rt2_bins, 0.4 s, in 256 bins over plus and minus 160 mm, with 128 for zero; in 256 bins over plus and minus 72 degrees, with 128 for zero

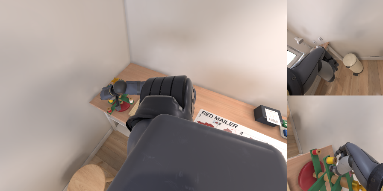R 431 -415 181, 16 -39 -90, 92 39 0, 22, tips 15 21 124, 15 72 126, 7 43 73, -10 41 63, -21 39 58. L 338 410 118, 23 12 -97, -88 -41 -26, 0, tips 21 -44 80, 18 -48 125, 6 -43 74, -10 -40 66, -22 -39 60. Base. Head -71 52. Camera 75 -71 785, 20 -58 -79, -95 -32 0

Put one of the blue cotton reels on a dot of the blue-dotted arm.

0 126 132 170 130 129 122 197 128 128 128 128 128 128 128 128 128 128 128 129 128 128 129 128 128 128 128 128 128 255 128 128 128 128 128 128 128 128 128 128 128 128 128 128 128 128 128 128 128 128
